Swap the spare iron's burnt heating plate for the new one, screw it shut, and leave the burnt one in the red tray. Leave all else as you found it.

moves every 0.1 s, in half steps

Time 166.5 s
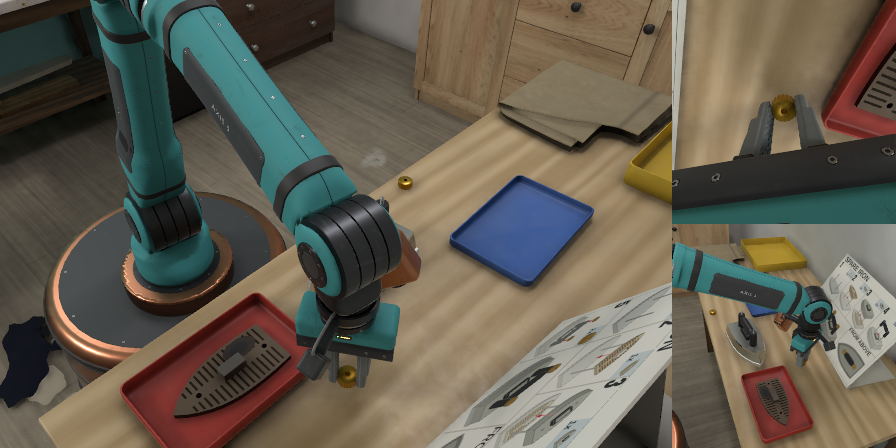C542 R502655353500600500402500519025

R493420583500458500500
R492428595500452500500
R493432601500448500500
R493432601500448500500
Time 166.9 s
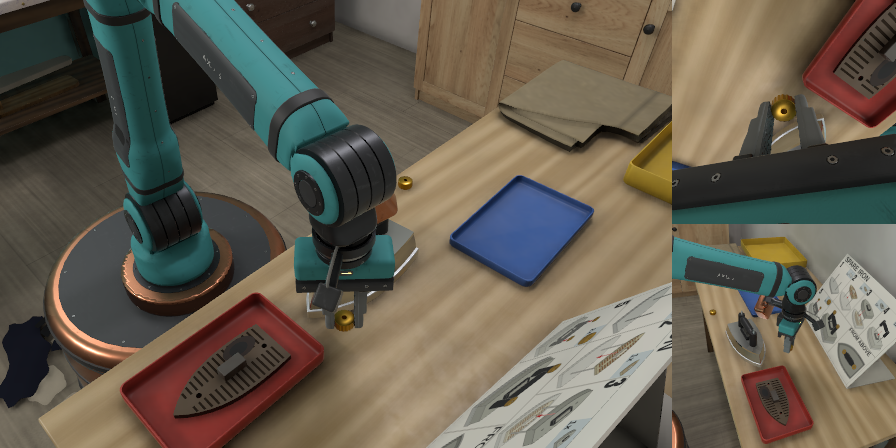C542 R501644367500600500400500494025

R493434601500448500500
R493434601500448500500
R493434601500448500500
R493434601502448500500
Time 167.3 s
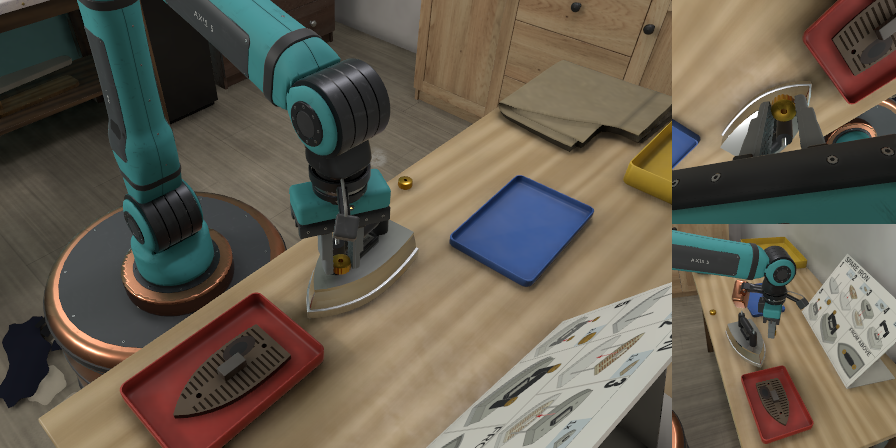C542 R500634382500600499406500467025

R491438599502450500500
R493446585502456500500
R495458567500466500500
R496472542500478500500
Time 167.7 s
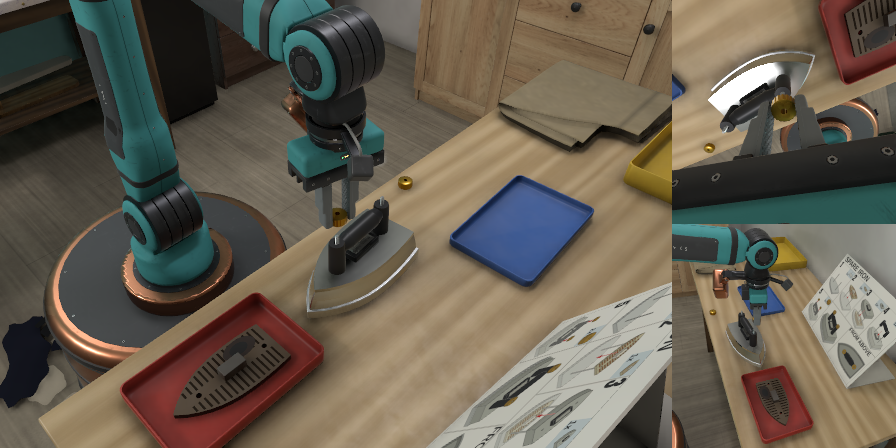C542 R499627394500600500415500448025

hold
hold
hold
hold
R500514502
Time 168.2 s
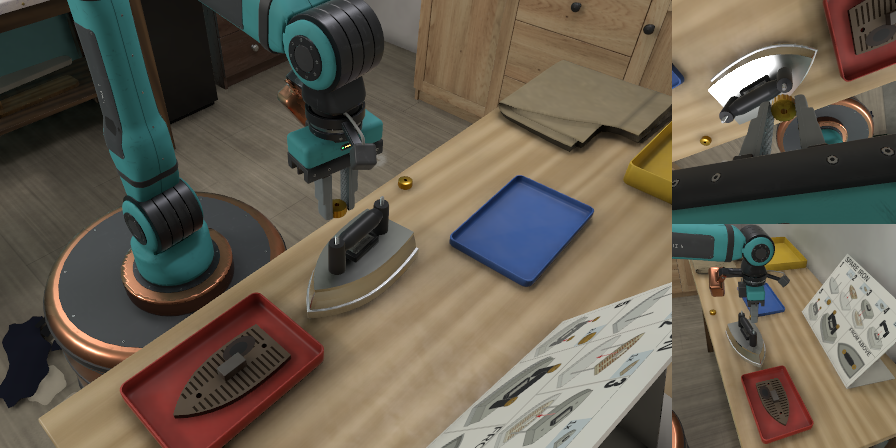C542 R499625397500600500417500444025

R500532502
R500550500
R498556500
R498550500
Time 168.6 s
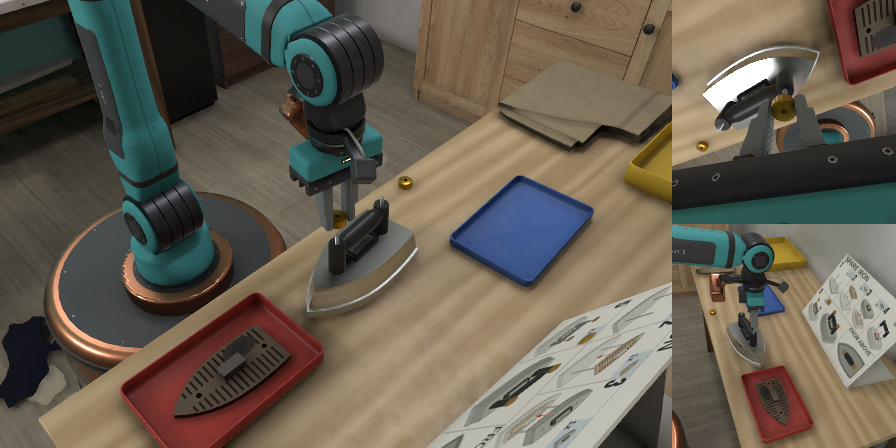C542 R499631397500600500417500444025

R498540501
R500530502
R500524502500508500500
R500514502500546500500
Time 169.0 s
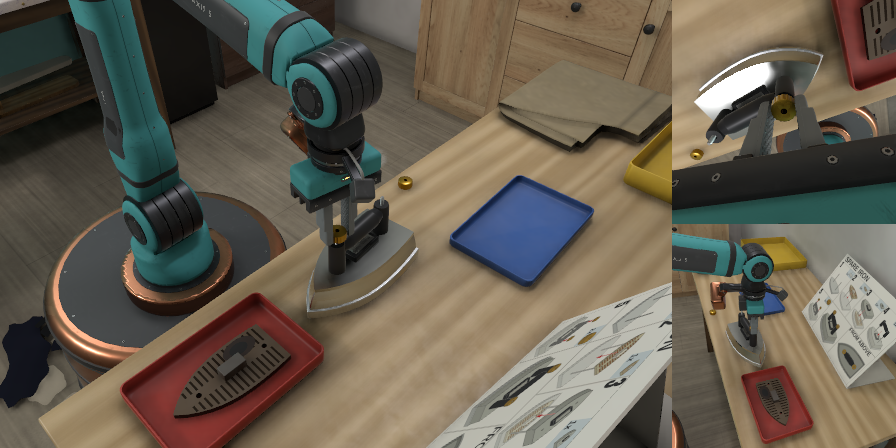C542 R499637397500600500417500444025

R498508501500592500500
R498502501500630500500
R500500502500648498500
R500500502500654498500
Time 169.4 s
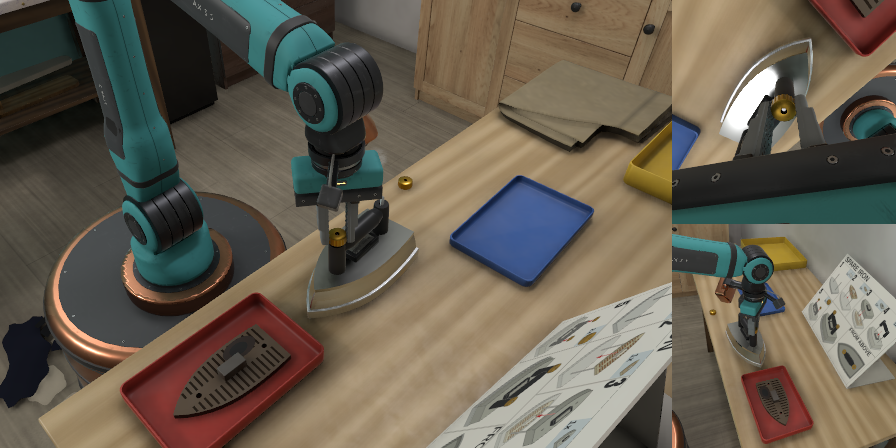C542 R499638397500600500400500496025

R498500501500656498500
R498500501500658498500
R498500501500658500500
R498500501500658500500
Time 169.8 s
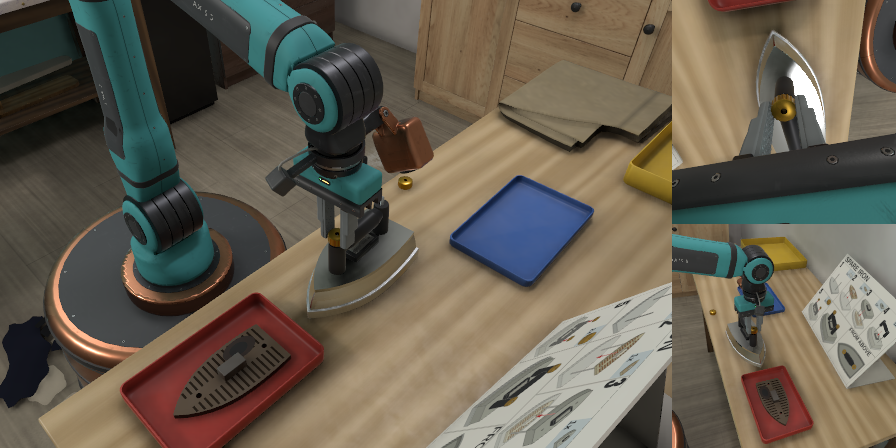C542 R499638397500600500430500571025

R498500501500658500500
R498500501500658500500
R498500501500658500500
R498500501500658500500
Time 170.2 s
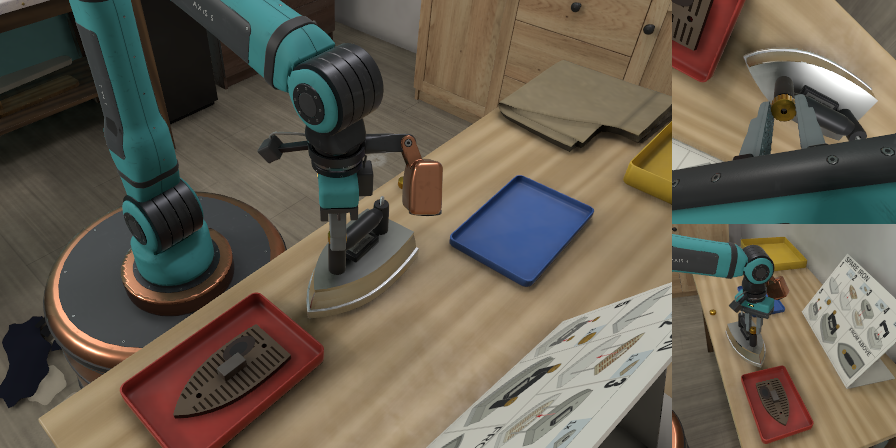C542 R500638396500600500506500600025

R498500501500658500500
R498500501500658500500
R498500501500658500500
R498500501500658500500
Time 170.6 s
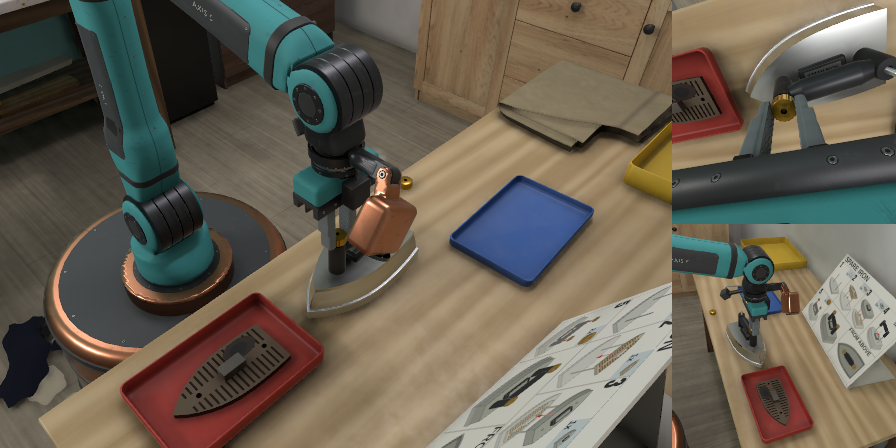C542 R499638396500600500578500563025

R500500502500660500500
R500500502500660500500
R500500502500658500500
R500500502500658500500
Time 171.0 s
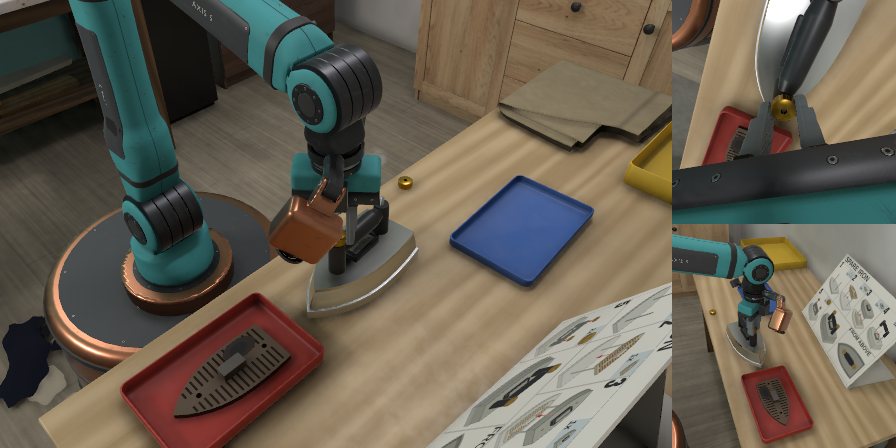C542 R499638396500600500599500483025

R500500502500658500500
R500500502500658500500
R500500502500658500500
R500500502500658500500
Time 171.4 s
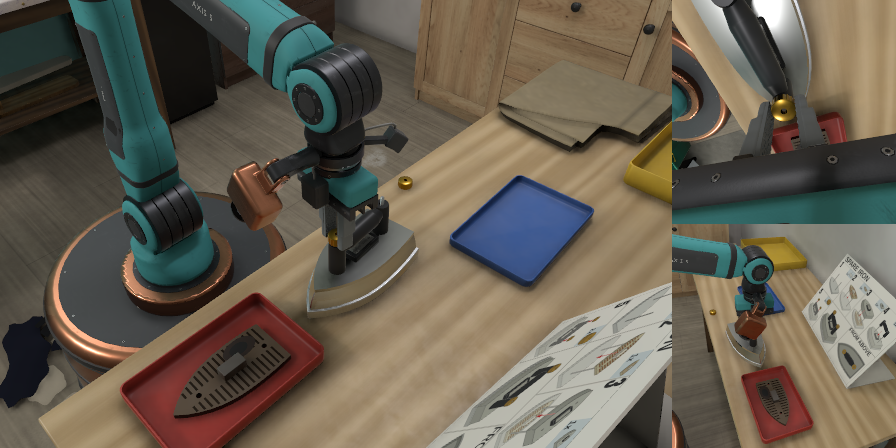C542 R499638396500600500554500416025

R500498502500658500500
R500500502500658500500
R500500502500650500500
R500498502500612498500
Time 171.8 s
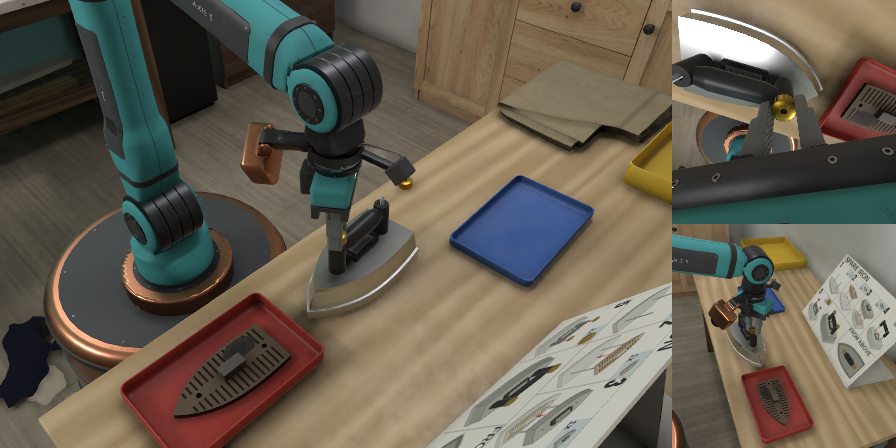C542 R499638396500600500474500403025

R500500502500566500510
hold
R500500502500510500500
hold
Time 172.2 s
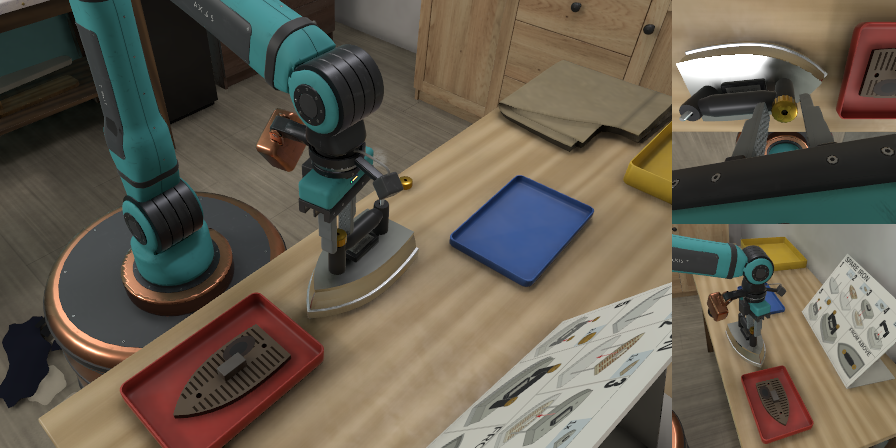C542 R500639397500600500447500415035

R498496501500494498500
R498496501500454500500
R498496500500408500500
R500498500500370500500
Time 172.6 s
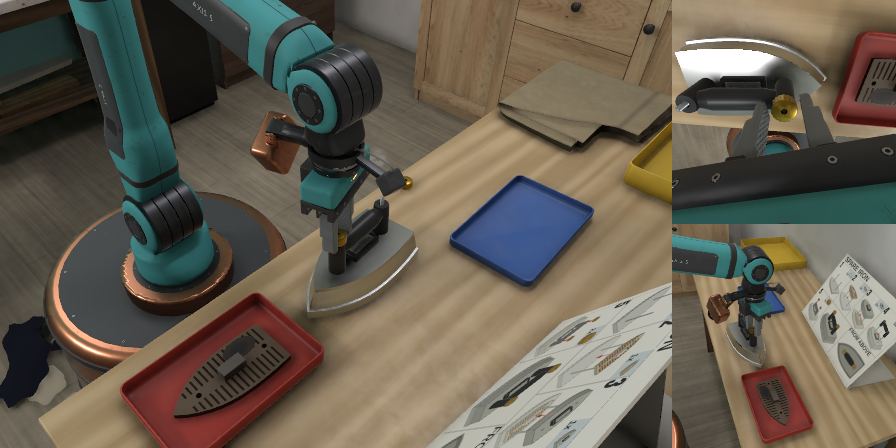C542 R499638397500600500463500407035

R500498500500352500500
R500498502500344500500
R498496501498342500500
R498496501498342500500
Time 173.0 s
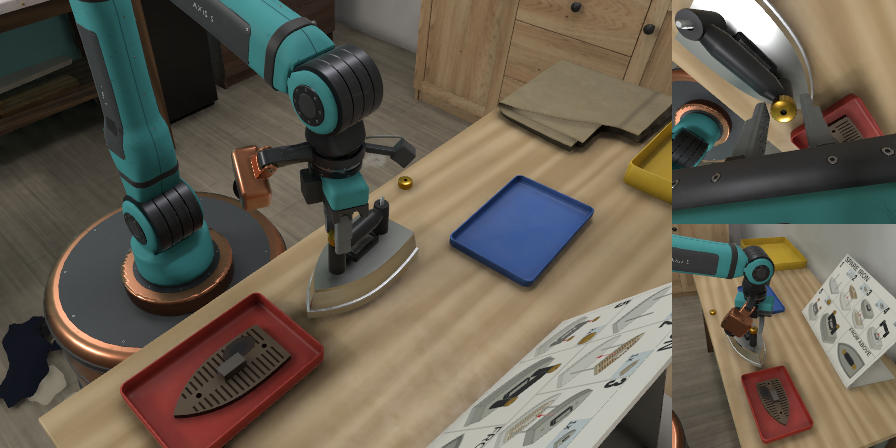C542 R500638396500600501541500409035

R498498501498342500500
R500498502500342500500
R500498502500342500500
R500498502500342500500
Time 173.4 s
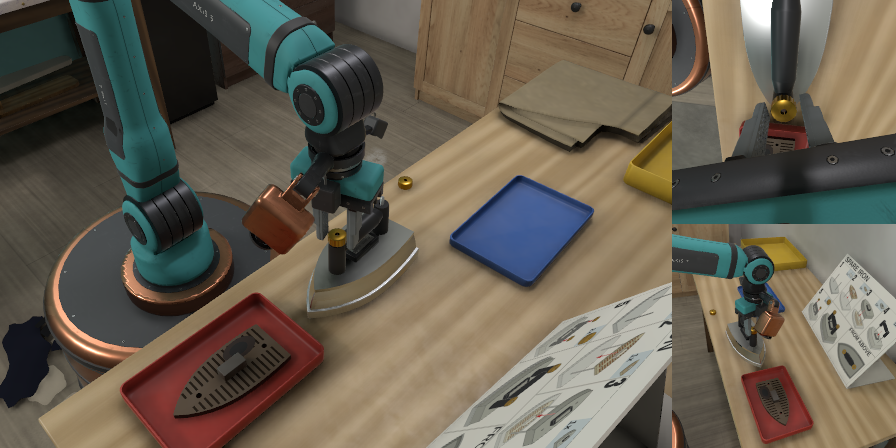C542 R500638396500600500595500469035

R498496501499342498500
R498496501499344498500
R498496501499344498500
R498498501500344500500
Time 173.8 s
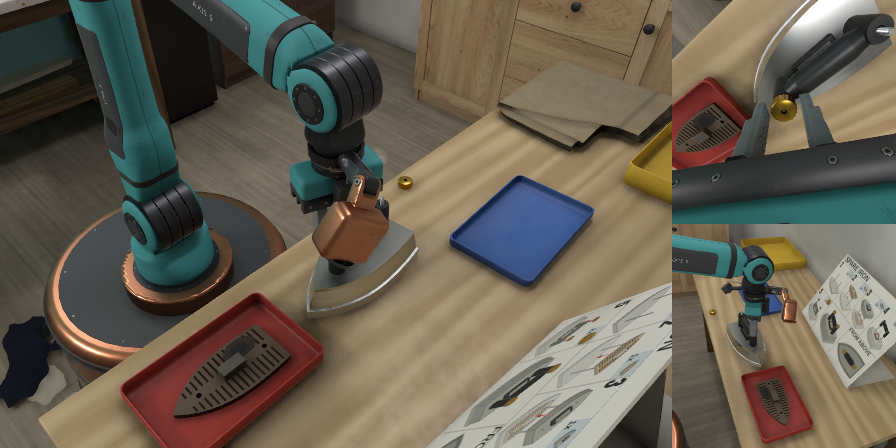C542 R499638396500600500587500550035

R500498502500342500500
R500498502500342500500
R500498500500342500500
R498498500500342500500
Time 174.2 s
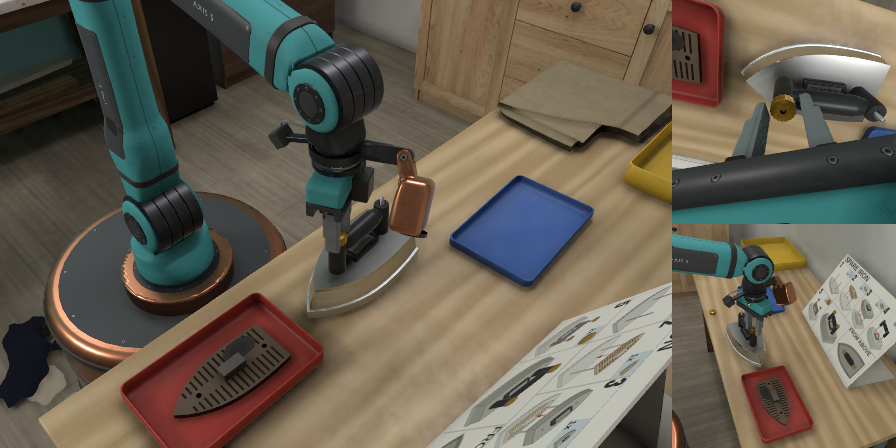C542 R500638397500600500521500598035

R498498500500342500500
R498498501500342498500
R498496501500342498500
R498496501500342500500
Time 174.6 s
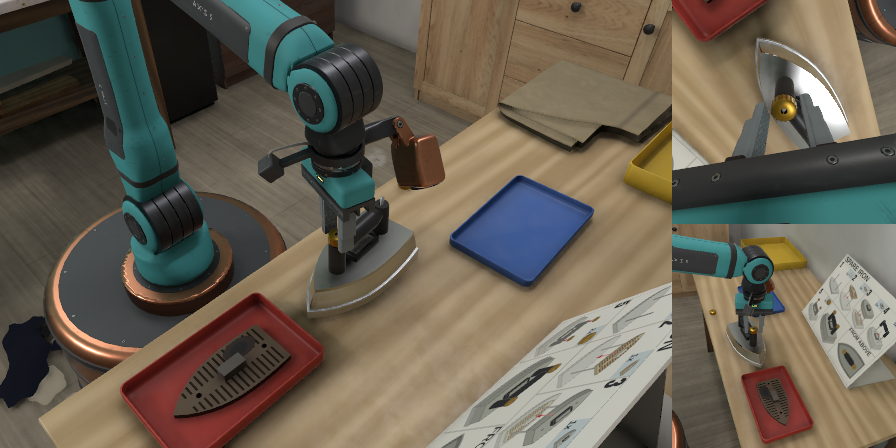C542 R499638396500600500441500581035

R500498502500342500500
R500498502500342500500
R500498502500344500500
R498498500500344500500
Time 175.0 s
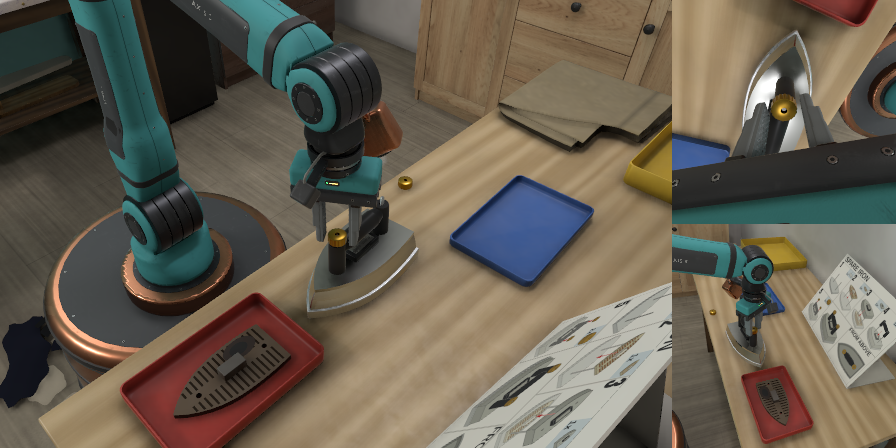C542 R499638397501600500401501510035

R498498500500350502500
R498498500500388502500
R500498502
R500498502500472500500
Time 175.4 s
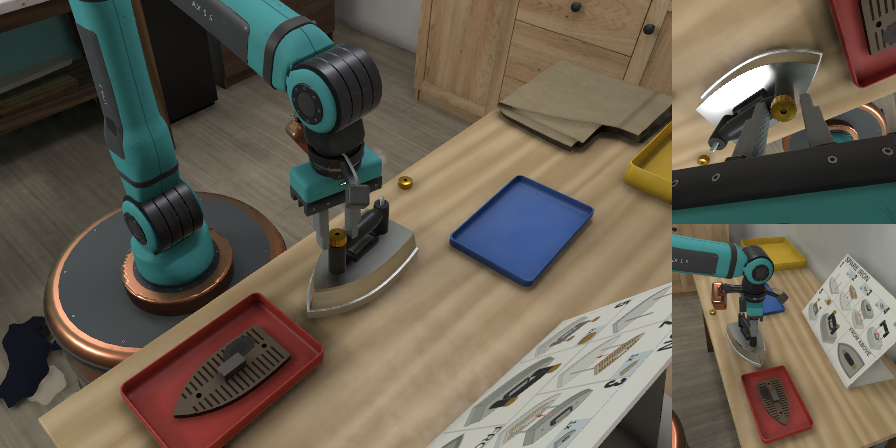C542 R499638396500600500415500447035

hold
hold
hold
hold
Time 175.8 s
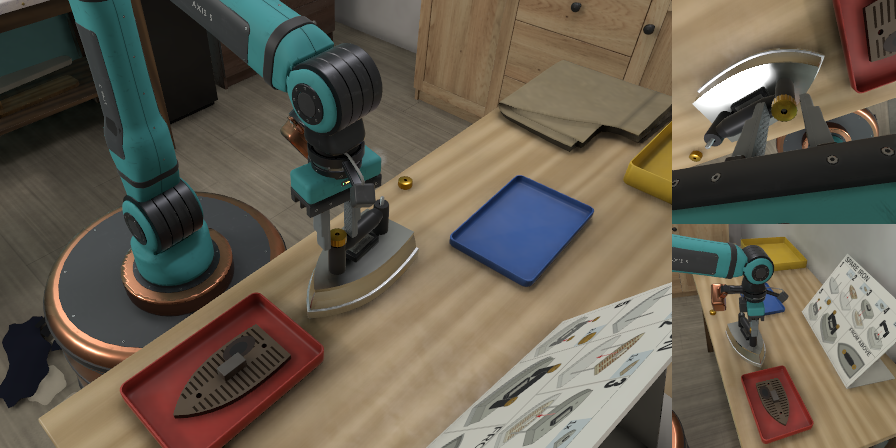C542 R499638396500600500417500444035

R498496501500500500478
hold
hold
hold
R498496501500508500500
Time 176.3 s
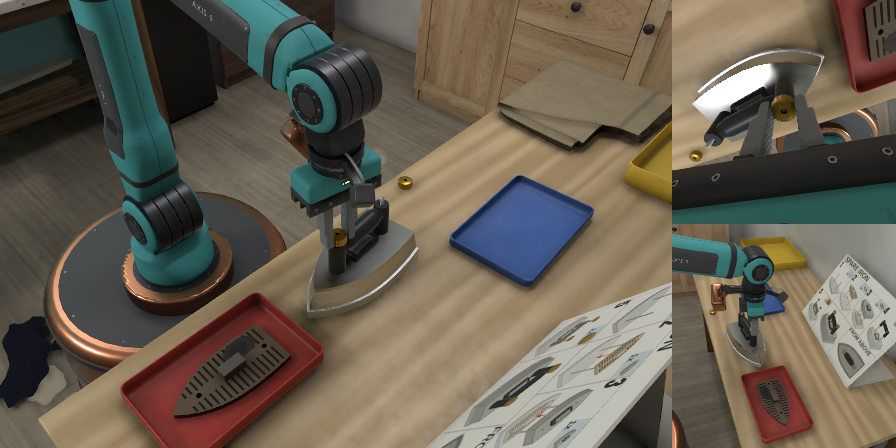C542 R499638396500600500417500444025

R500498502500548500500
R500498502500592500500
R500498502500630500500
R500498502500648500500
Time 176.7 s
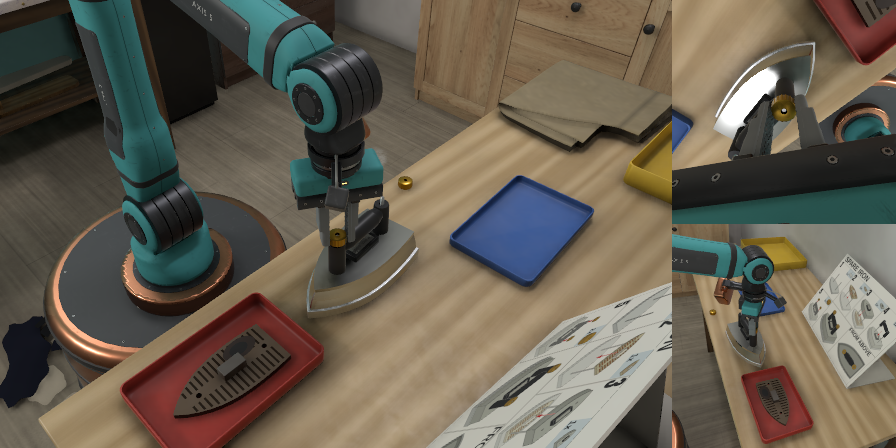C542 R499638396500600500401500486025

R500498502500654500500
R500498502500656500500
R500498502500658500500
R500498502500658500500
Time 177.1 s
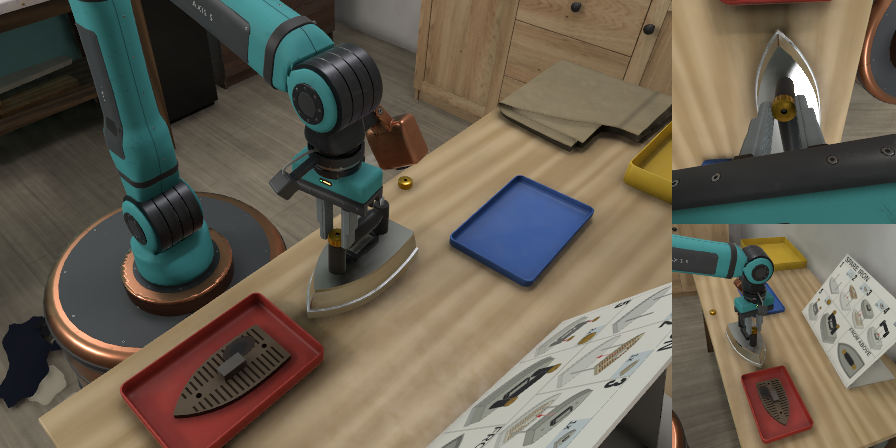C542 R499638396500600500423500564025

R500498502500658500500
R500498502500658500500
R500498502500658500500
R500498502500658498500
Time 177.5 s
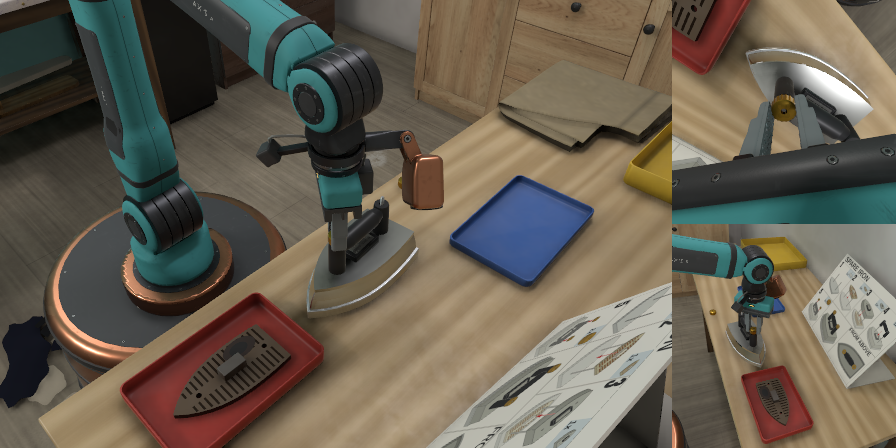C542 R499638396500600500496500600025

R500498502500658498500
R500498502500658498500
R500498502500658500500
R500498502500656500500
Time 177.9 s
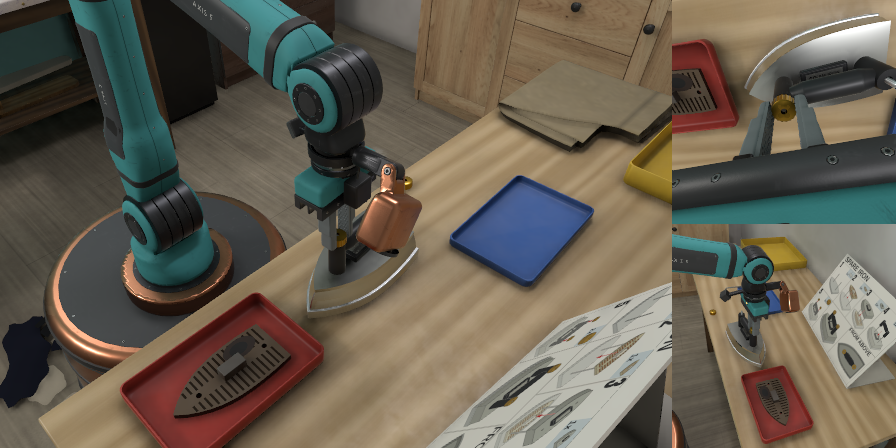C542 R499638396500600500572500570025

R500498502500656500500
R500498502500658500500
R500498502500658498500
R500498502500658498500
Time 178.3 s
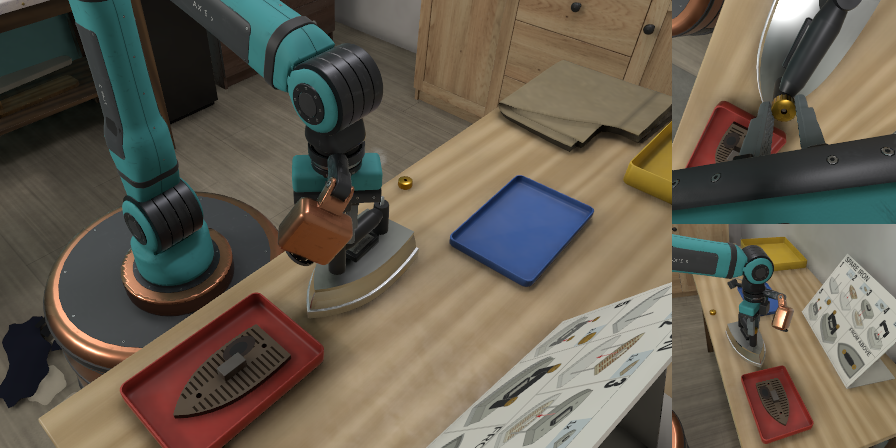C542 R499638397500600500600500504025

R500498502500658498500
R500498502500658500500
R498498501500658500500
R498498501500658500500
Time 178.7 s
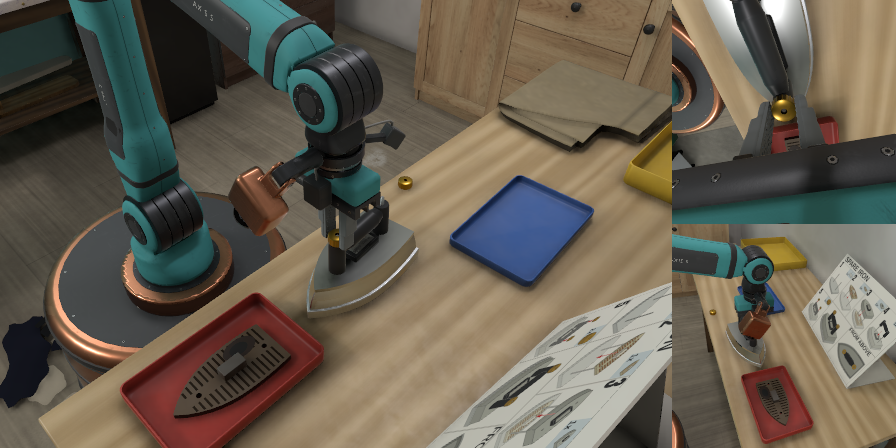C542 R499638396500600500562500421025

R498498501500658500500
R498498501500658500500
R498498501500658500500
R498498501500650500500
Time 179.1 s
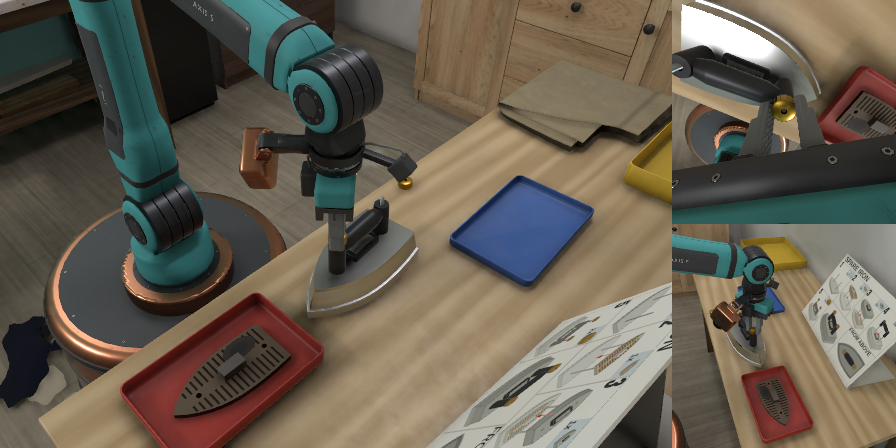C542 R499638396500600500483500401025

R498496501500610500500
R498496501500566500510
hold
hold
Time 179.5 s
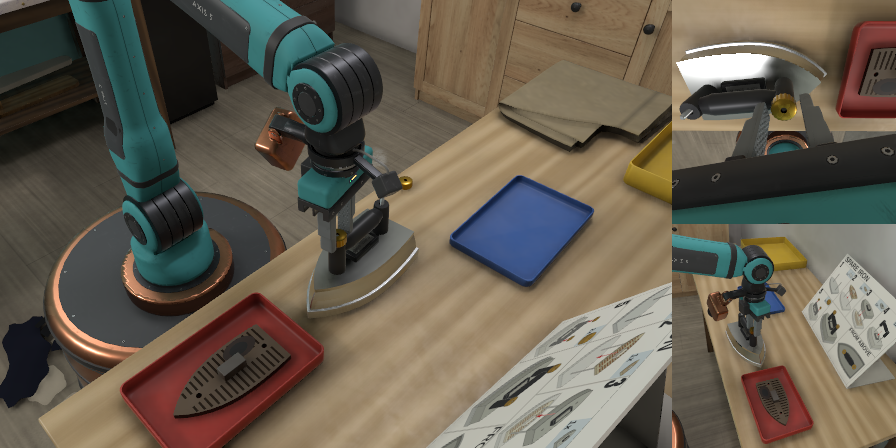C542 R499638397500600500448500415035

hold
R500500500500492500500
R500498502500452500500
R500498502500408500500
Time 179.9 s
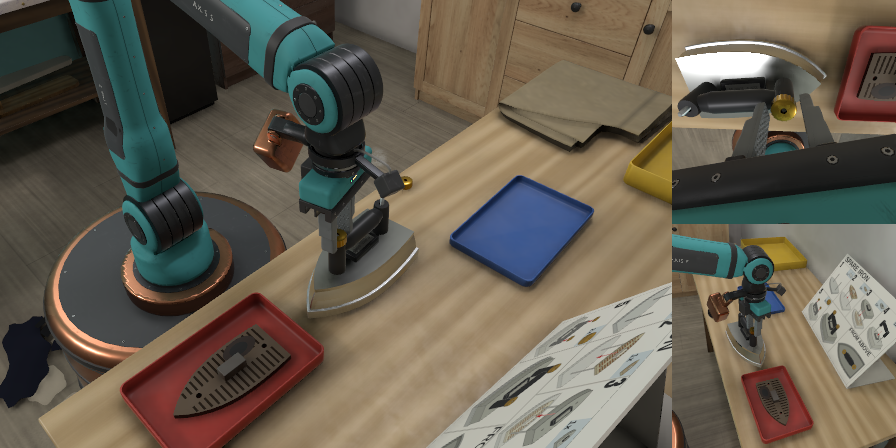C542 R499638396500600500456500410035

R500498502500370500500
R500498502500352498500
R500498500500344500500
R498498501498342500500
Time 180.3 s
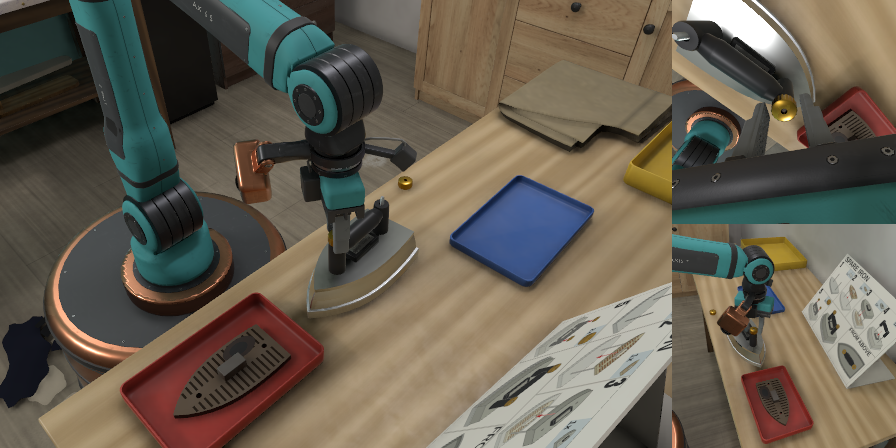C542 R500638396500600501531501405035

R498498501498342500500
R498498501498342500500
R498498501500342500500
R500498502500342500500
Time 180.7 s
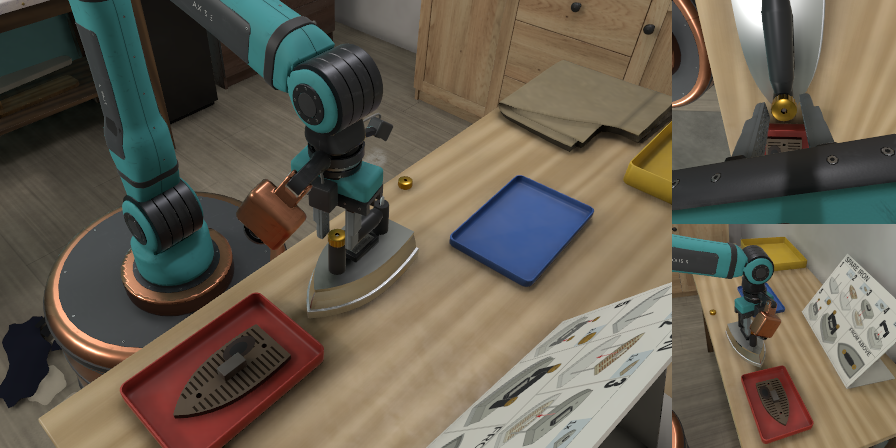C542 R499638396500600500587500450035

R500498502500344500500
R500498502500344498500
R498498501499344498500
R498498500499342498500
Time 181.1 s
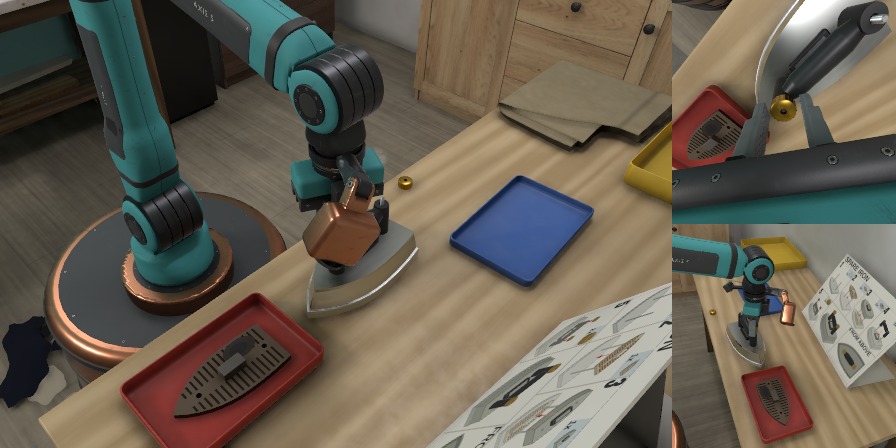C542 R499638397500600500592500540035

R498496501499342498500
R498496501500342500500
R500498502500342500500
R500498502500342500500
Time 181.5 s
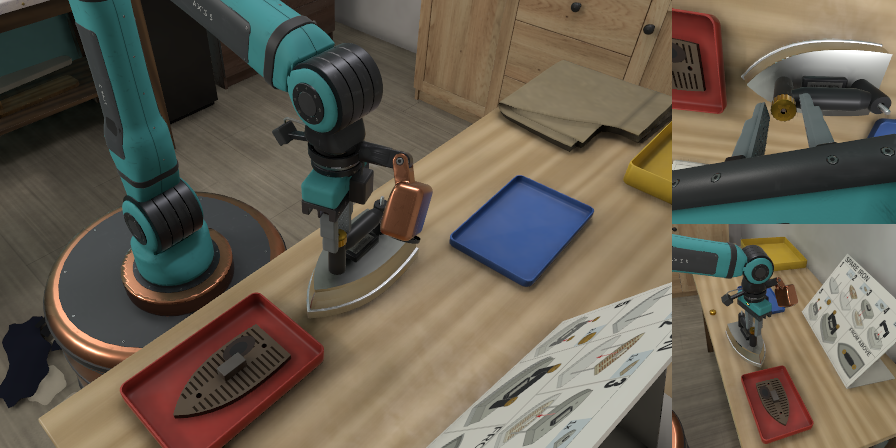C542 R499638397500600500541500591035

R500498500500342500500
R498498500500342500500
R498498500500342500500
R498498501500342500500
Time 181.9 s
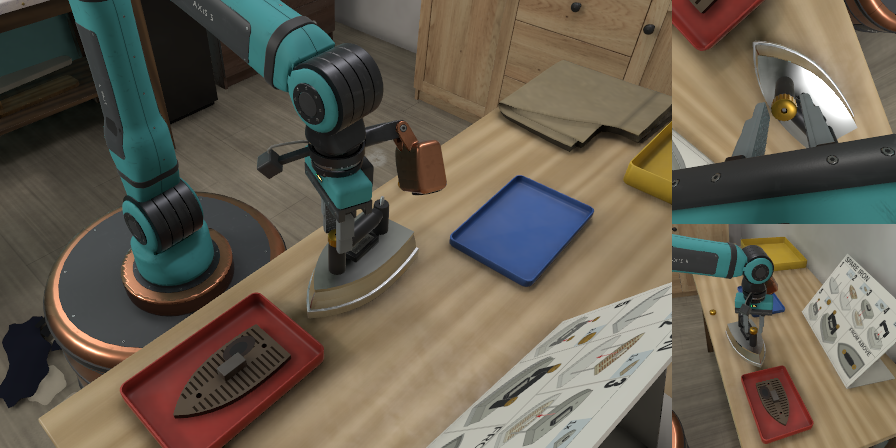C542 R499638396500600500450500587035

R498498501500344500500
R498498501500344500500
R500498502500342500500
R500498502500342500500
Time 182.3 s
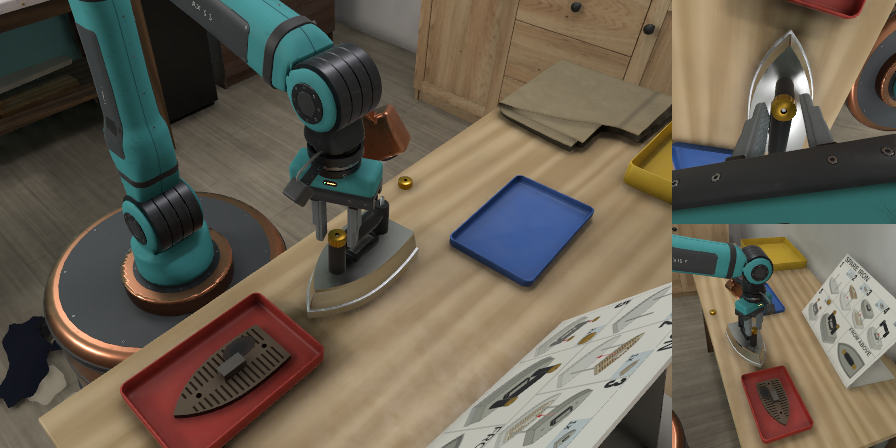C542 R499638396500600500402500521035

R500498502500342500500
R498498501500350500500
R498498500500390502500
R498498500500434502500
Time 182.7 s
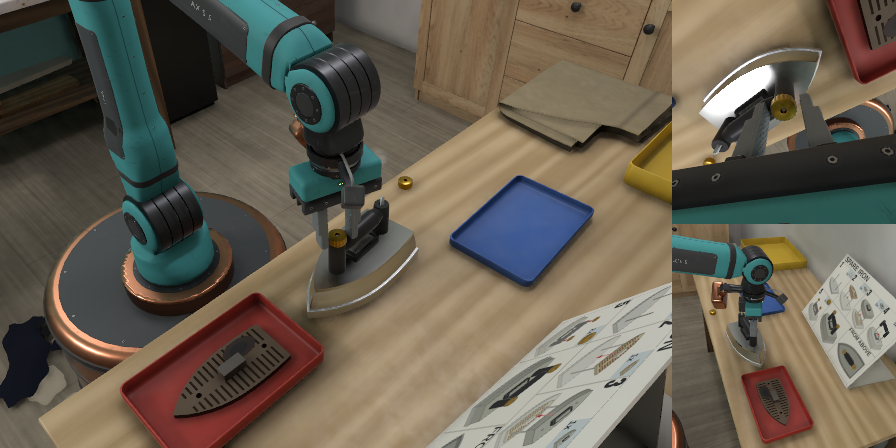C542 R499638396501600500413500450035

hold
R500498502
hold
hold
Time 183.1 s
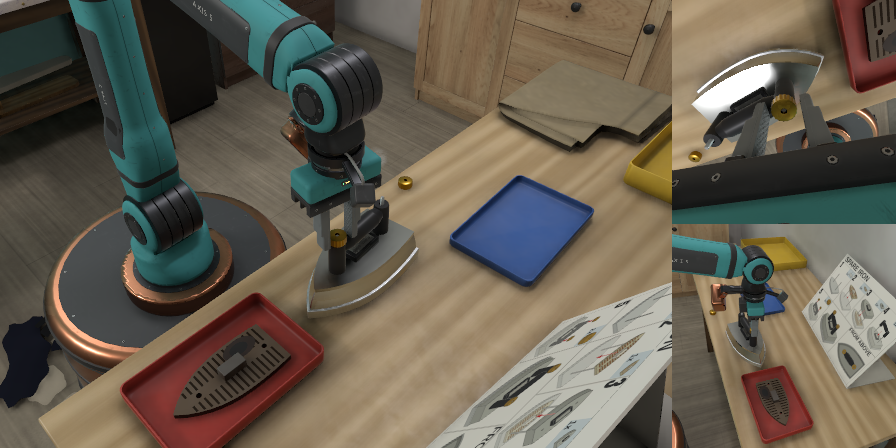C542 R499638396500600500417500444035

R500498502500500500478
hold
hold
hold
R498498501500508500500
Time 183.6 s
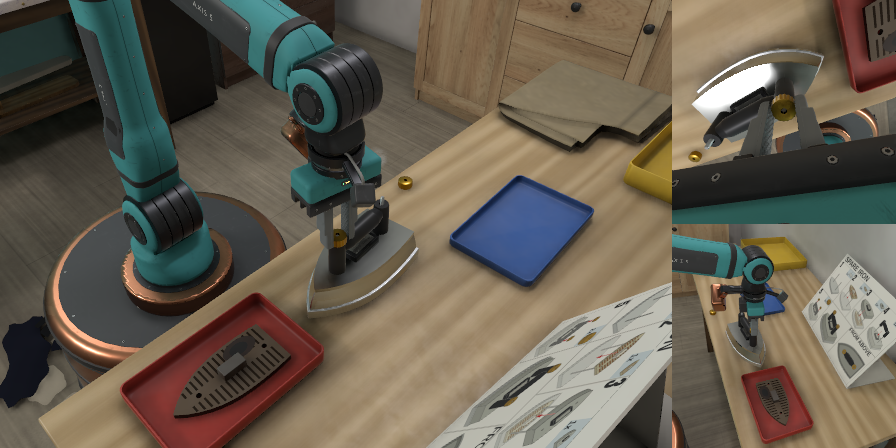C542 R499638396500600500417500444024

R498498501500548500500
R498498501500592500500
R498498501500630500500
R500498502500648500500
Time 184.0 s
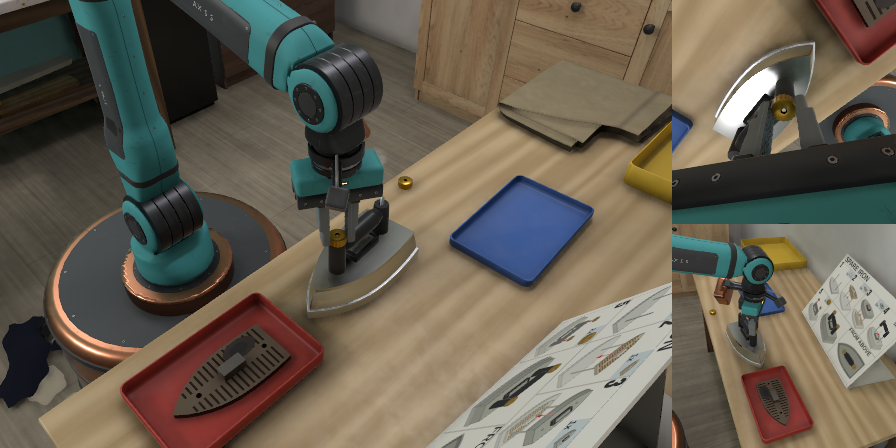C542 R499638396500600500401500486024

R500498502500654500500
R500498502500656500500
R498498501500658498500
R498498501500658498500
